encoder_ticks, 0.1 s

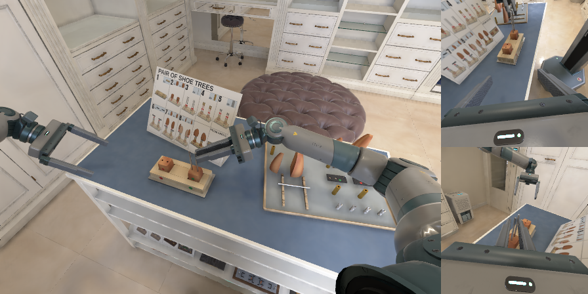R joints 37 50 -50 103 -61 42 -66, 590 -113 159, 19 93 -31, 98 -20 0, 21. L joints 76 29 -90 36 139 -90 73, 721 220 134, -24 -75 -62, -95 30 0, 128. Torso joints 813. Base. Head -19 46. Camera 133 -27 679, 65 -23 -72, -33 -95 0
2469,2620,1478,3223,1357,2525,1294,21,2917,2380,1025,2456,3627,1025,2875,128,813,0,0,2048,1831,2570

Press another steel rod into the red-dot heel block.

2484,2641,1468,3242,1333,2533,1302,21,2917,2380,1025,2457,3627,1025,2875,128,813,0,0,2048,1831,2570
